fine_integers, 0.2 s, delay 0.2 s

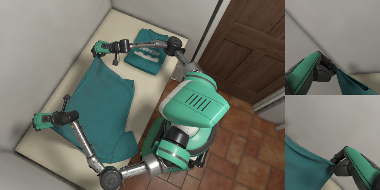R 669 -128 1116, 41 11 -91, 88 21 42, 0, tips 14 42 125, 21 53 126, 6 52 126, -12 47 121, -28 49 110. L 705 344 1163, 42 23 -88, -78 -41 -48, 0, tips 16 -47 122, 23 -55 127, 3 -46 125, -13 -47 122, -28 -49 109. Base. Camera 156 348 2187, 14 -33 -93, -90 -44 2
66874,-12837,111635,17512,22371,5072,0,1421,4164,12505,2081,5337,12628,589,5242,12570,-1246,4701,12136,-2801,4930,10952,70464,34435,116305,-23033,13898,-3389,0,1633,-4746,12227,2311,-5516,12707,295,-4638,12508,-1266,-4686,12186,-2758,-4910,10929,0,0,0

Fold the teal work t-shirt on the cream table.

70832,-13352,108328,17335,21746,5656,0,2052,8095,10263,1927,3039,11518,515,4052,11970,-1241,4690,12113,-2787,4984,10951,73679,33901,113571,-22467,14042,-3787,0,1957,-7705,10482,1802,-2671,11341,529,-3706,11969,-1266,-4756,12171,-2754,-4948,10923,0,-1,0
